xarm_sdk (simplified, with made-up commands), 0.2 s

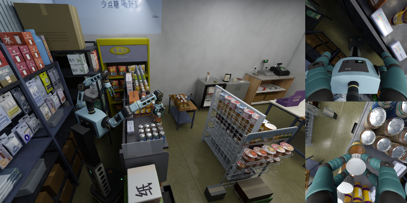R 342 -611 197, 3 -2 -100, -90 42 -4, 19, tips 19 -17 129, 19 18 130, -19 19 130, -19 -19 130. L 287 -18 299, 0 0 -100, 0 -100 0, 112, tips 19 66 131, 19 -66 131, -19 -66 131, -19 66 131. Base. Camera -554 -1062 926, 75 43 -50, 50 -87 0
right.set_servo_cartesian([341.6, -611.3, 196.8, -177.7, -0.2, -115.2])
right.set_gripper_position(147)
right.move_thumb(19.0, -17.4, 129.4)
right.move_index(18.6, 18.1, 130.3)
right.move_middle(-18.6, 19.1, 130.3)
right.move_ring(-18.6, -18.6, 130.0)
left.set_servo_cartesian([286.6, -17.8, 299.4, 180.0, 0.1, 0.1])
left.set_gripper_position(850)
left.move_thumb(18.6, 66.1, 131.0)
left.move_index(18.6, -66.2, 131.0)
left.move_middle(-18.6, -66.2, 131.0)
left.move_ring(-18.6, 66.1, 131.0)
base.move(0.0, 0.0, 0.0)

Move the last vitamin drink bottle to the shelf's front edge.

right.set_servo_cartesian([341.0, -610.8, 198.2, -177.7, -0.2, -115.2])
right.set_gripper_position(33)
right.move_thumb(18.1, 4.0, 119.5)
right.move_index(19.6, -16.9, 110.3)
right.move_middle(-17.6, -14.9, 111.3)
right.move_ring(-17.6, 16.4, 110.0)
left.set_servo_cartesian([285.9, -17.3, 299.5, 180.0, 0.0, 0.1])
